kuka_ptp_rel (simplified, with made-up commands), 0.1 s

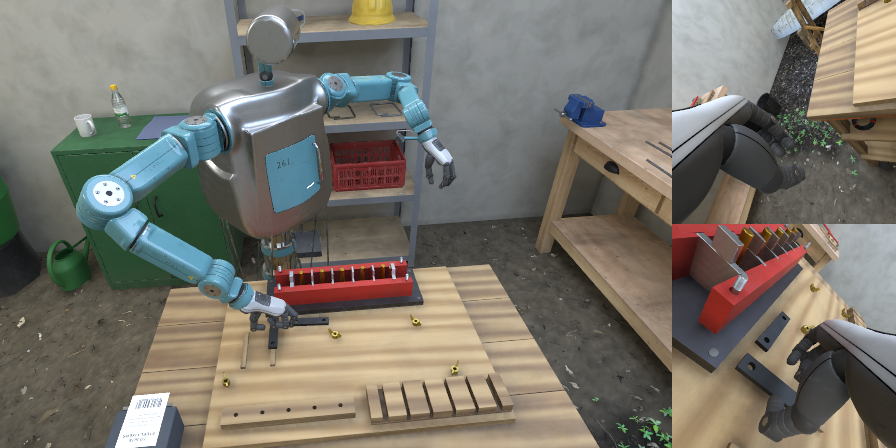R joints 91 77 -132 111 81 -12 -13, 365 -325 889, 1 2 -100, 70 71 2, 27, tips 16 18 107, 16 77 108, 6 43 74. L joints 48 80 -51 131 52 -66 54, 421 331 1056, 0 0 -100, -100 0 0, 23, tips 15 -28 124, 22 -66 125, 5 -66 125. Torso joints 395. Base. Camera 1002 -763 1716, -57 60 -56, 74 67 -3

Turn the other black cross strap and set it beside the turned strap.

R: PTP_REL {A1 -3.20, A2 0.67, A3 4.27, A4 1.93, A5 -9.71, A6 -2.71, A7 11.71}
L: GRIP(23.7)
